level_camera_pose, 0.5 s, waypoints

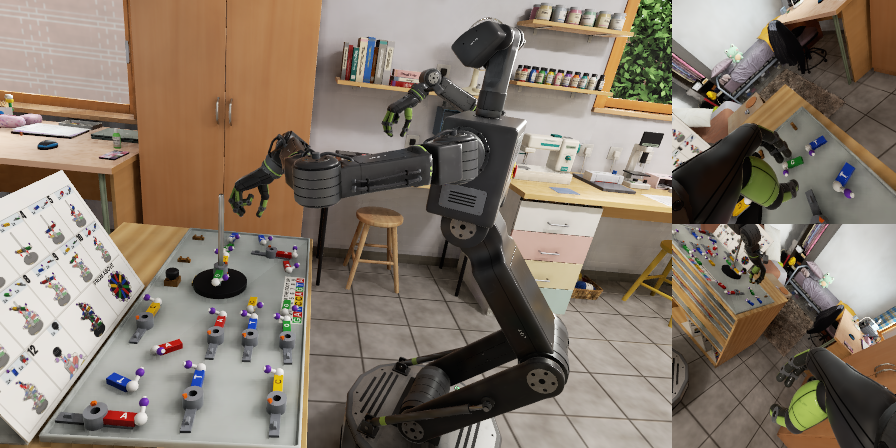R 247 239 1539, 0 100 0, -95 1 -30, 32, tips 15 23 124, 24 70 126, 6 70 125, -10 40 66, -21 39 60. L -188 425 1088, 1 100 2, 100 -1 -8, 31, tips 15 -24 124, 24 -70 125, 6 -70 125, -10 -40 66, -21 -39 60. Base. Camera 547, 4 37 93, 99 -11 0
R562560635500600500405501470032t500500500i500500500m500500500r500500500l500500500 L453606522501600502600499492031t500500500i500500500m500500500r500500500l500500500 B500500500

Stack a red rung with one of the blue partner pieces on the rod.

R562560635500600500405500470032i500501500 L440619537500600500599500488031m500499500l501500499
